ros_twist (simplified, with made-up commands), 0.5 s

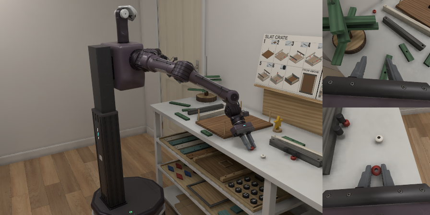R 318 -796 17, -8 -70 -71, -99 11 0, 22. L 536 63 173, 39 -59 -71, -84 -55 0, 44. Base. Camera -772 -1691 668, 51 80 -30, 83 -55 -4

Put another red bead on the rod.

right_twist: {linear: {x: 0.001, y: 0.000, z: -0.001}, angular: {x: 0.00, y: 0.00, z: 0.00}}
right_gripper: {position: 0.000}
left_twist: {linear: {x: -0.085, y: 0.012, z: -0.174}, angular: {x: 0.01, y: 0.00, z: -0.45}}
left_gripper: {position: 0.044}
cmd_vel: {linear: {x: 0.000, y: 0.000}, angular: {z: 0.000}}
